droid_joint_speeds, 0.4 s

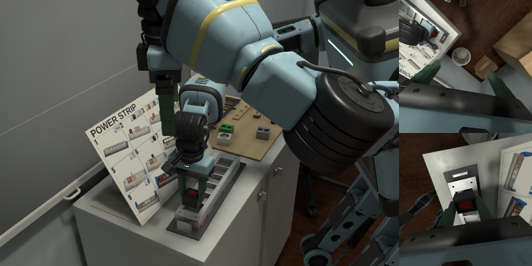R joints 93 2 -97 71 -102 79 7, 486 39 92, 0 0 -100, 90 -44 0, 45. L joints 123 40 -75 84 -80 115 -133, 509 263 459, 0 0 -100, 0 100 0, 110. Torso joints 472. Base. Camera 457 838 753, 1 -86 -51, -100 1 -2

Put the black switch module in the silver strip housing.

[-0.08, -0.02, -0.04, -0.08, -0.05, -0.08, -0.04, 0.68, 0.00, 0.00, 0.00, 0.00, 0.00, 0.00, 0.00, 0.00, 0.000, 0.000, 0.000, 0.000]
